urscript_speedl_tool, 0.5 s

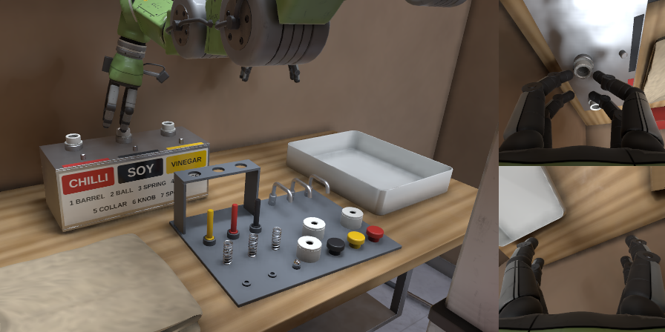R 73 244 1233, 0 100 0, -98 0 -22, 126, tips 18 -74 147, 18 74 147, -18 74 147, -18 -74 147. L -279 308 942, -24 97 -7, 29 0 -96, 28, tips 18 24 146, 18 -21 147, -18 -19 146, -18 19 146. Base. Camera 501, 3 39 92, 100 -6 0

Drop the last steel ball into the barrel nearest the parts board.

speedl(in_tool([0.000, 0.000, 0.000, 0.00, 0.00, 0.00]), a=5) # right
rq_move(0) # right
set_thumb([0.000, 0.000, 0.000]) # right
set_index([0.000, 0.000, 0.000]) # right
set_middle([0.000, 0.000, 0.000]) # right
set_ring([0.000, 0.000, 0.000]) # right
speedl(in_tool([-0.002, 0.001, -0.003, 0.00, 0.00, 0.00]), a=5) # left
rq_move(202) # left
set_thumb([0.000, 0.000, 0.000]) # left
set_index([0.000, 0.000, 0.000]) # left
set_middle([0.000, 0.000, 0.000]) # left
set_ring([0.000, 0.000, 0.000]) # left
set_base([0.000, 0.000, 0.000])
